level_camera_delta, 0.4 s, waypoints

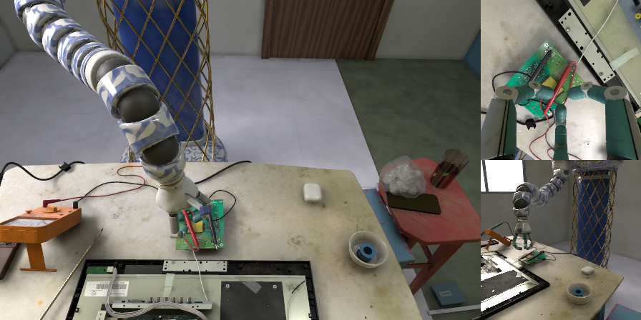R -108 680 429, 14 99 -7, -93 11 -34, 25, tips 0 -21 132, 18 10 132, -18 10 132. Camera 749, 2 73 68, 100 -2 0

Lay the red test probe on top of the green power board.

R494494508496501499536t500483508i521512511m480512512
